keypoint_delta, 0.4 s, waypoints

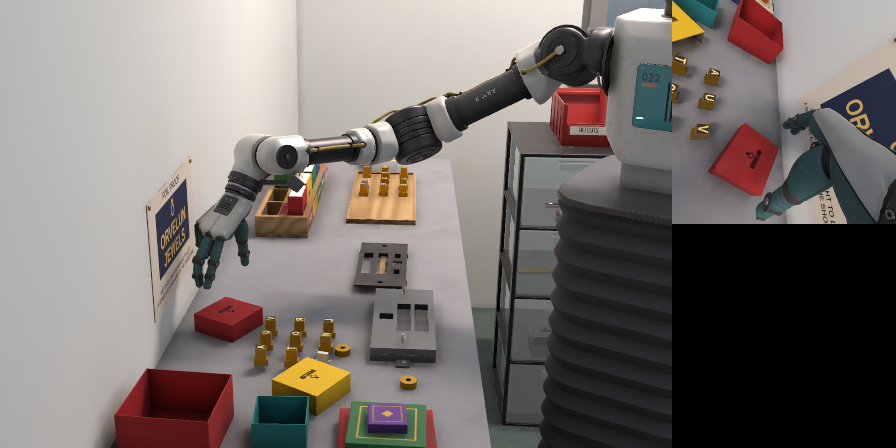R -203 629 1504, -8 100 5, -54 0 -84, 96, tips 15 -12 123, 24 106 124, 7 106 125, -10 40 66, -21 39 59. Base. Camera 738, 0 34 94, 100 0 0

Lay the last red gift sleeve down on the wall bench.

R482523497499500503498501504t500501501i500500500m500500500r500500500l501500500 B500500500
